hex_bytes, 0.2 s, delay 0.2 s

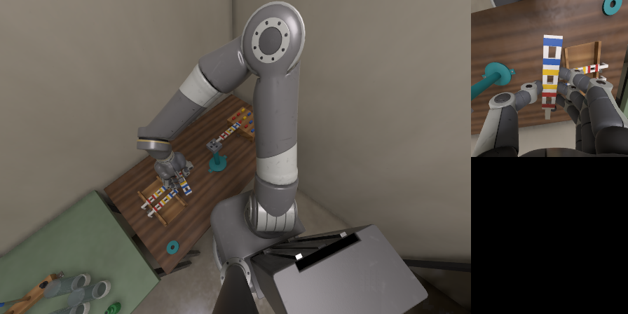R -252 660 281, -2 100 -1, -82 -2 -57, 22, tips 0 -23 175, 30 23 178, 0 22 178, -30 22 178. Base. Camera 868, 0 86 50, 100 0 0

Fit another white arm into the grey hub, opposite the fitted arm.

75E71D72880B7EFB83F2D800800800800800800800800800800800800800800800
